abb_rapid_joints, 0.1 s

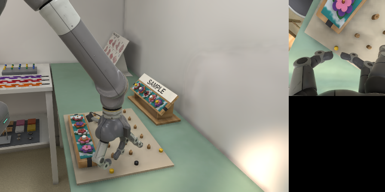R joints 5 25 2 118 -9 41 -65, 531 -20 57, 2 3 -100, 64 77 3, 20, tips 0 -23 158, 30 124 157, 0 20 160, -30 122 159. Torso joints 707. Base. Camera 512 -727 585, 14 91 -38, 99 -13 7
MoveAbsJ [5.1,25.2,1.9,118.3,-9.2,41.1,-65.4], vmax, fine, tool0;
g_MoveTo 19.8;
Set_thumb [0.0,-22.7,158.4];
Set_index [30.3,124.3,157.1];
Set_middle [0.0,20.4,160.0];
Set_ring [-30.3,122.5,159.0];
Set_torso [706.8];
Set_base [0.0,0.0,0.0];

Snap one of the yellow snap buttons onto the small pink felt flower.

MoveAbsJ [4.8,25.3,1.8,118.6,-9.1,40.5,-64.9], vmax, fine, tool0;
g_MoveTo 19.4;
Set_thumb [0.0,-22.6,158.4];
Set_index [30.3,124.2,157.2];
Set_middle [0.0,20.5,160.0];
Set_ring [-30.3,125.7,155.9];
